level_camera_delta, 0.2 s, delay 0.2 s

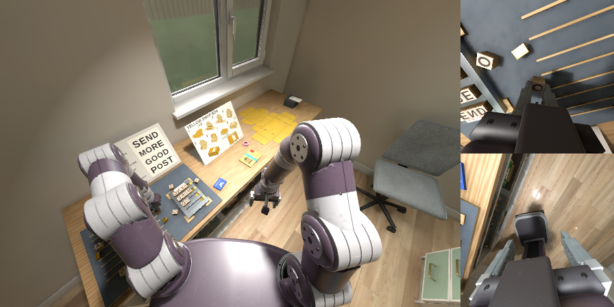R 148 674 298, 0 100 0, 100 0 -8, 94. L -393 810 326, 0 100 -1, -96 0 -28, 24. Base. Camera 853, 0 74 67, 100 0 0

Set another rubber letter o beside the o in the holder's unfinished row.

R500500500500500500500 L500486501500500500488 B500500500
